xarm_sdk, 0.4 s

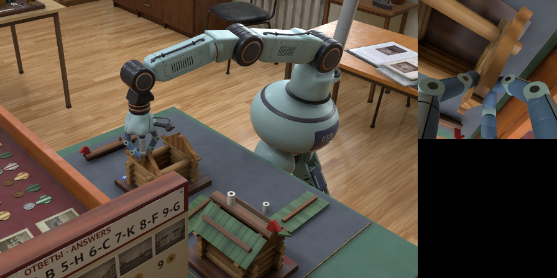R -119 -703 149, 0 0 -100, -3 -100 0, 10, tips 0 -19 147, 7 7 143, -7 7 144. Base. Camera 888 -1419 965, -61 60 -53, 69 72 2
arm.set_servo_cartesian([-118.9, -702.7, 149.3, -179.9, 0.0, -1.7])
arm.set_gripper_position(61)
arm.move_thumb(0.0, -18.8, 146.8)
arm.move_index(7.2, 7.2, 143.3)
arm.move_middle(-7.3, 7.3, 143.5)
base.move(0.0, 0.0, 0.0)

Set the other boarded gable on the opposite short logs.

arm.set_servo_cartesian([-119.0, -702.9, 148.7, -179.9, 0.1, -1.7])
arm.set_gripper_position(250)
arm.move_thumb(0.0, -32.2, 146.9)
arm.move_index(24.1, 15.3, 145.8)
arm.move_middle(-24.2, 15.4, 146.0)
